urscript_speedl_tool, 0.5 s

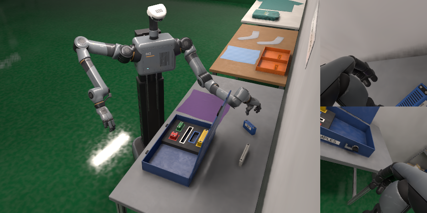R -337 1087 1298, 1 100 0, 55 -1 -84, 44, tips 17 16 123, 26 77 125, 6 77 124, -13 40 67. L 586 1103 1442, 3 98 20, -93 10 -35, 50, tips 17 -14 123, 27 -80 124, 6 -80 124, -13 -40 67. Base. Camera 1237, -1 59 81, 100 2 0

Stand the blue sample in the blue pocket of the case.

speedl(in_tool([0.000, 0.000, 0.000, 0.00, 0.00, 0.00]), a=5) # right
rq_move(137) # right
set_thumb([0.000, 0.000, 0.000]) # right
set_index([0.000, 0.000, 0.000]) # right
set_middle([0.000, 0.000, 0.000]) # right
set_ring([0.000, 0.000, 0.000]) # right
speedl(in_tool([0.053, 0.030, 0.046, -0.02, -0.02, -0.07]), a=5) # left
rq_move(123) # left
set_thumb([0.000, 0.000, 0.000]) # left
set_index([0.000, 0.000, 0.000]) # left
set_middle([0.000, 0.000, 0.000]) # left
set_ring([0.000, 0.000, 0.000]) # left
set_base([0.000, 0.000, 0.000])
